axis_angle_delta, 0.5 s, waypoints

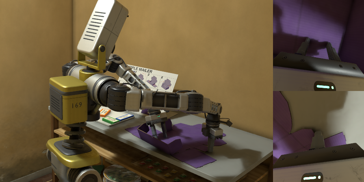R 568 -245 21, 1 -1 -100, -19 -98 1, 0. L 449 0 18, 3 -43 -90, -100 -7 0, 55. Base. Camera -667 -1367 768, 55 79 -28, 83 -56 5

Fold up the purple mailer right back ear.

right position: -0.2 3.9 4.7; rotation: 0.91 0.36 0.19 0.8; gripper: 0.0
left position: 0.0 0.0 -1.1; rotation: 0.99 -0.09 0.05 0.3
base: 0.0 0.0 0.0
